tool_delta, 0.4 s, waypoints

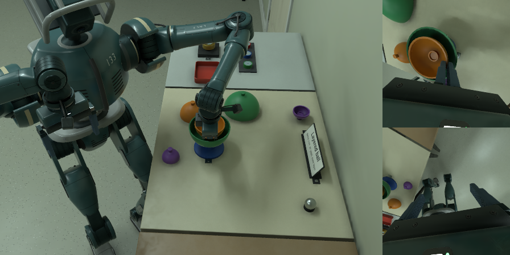R -309 701 666, 0 100 0, -80 0 -61, 110. L 47 911 887, 2 96 29, -4 29 -96, 5. Base. Camera 1039, -1 70 71, 100 2 0

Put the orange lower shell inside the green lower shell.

R500500500 L500501508500500500495
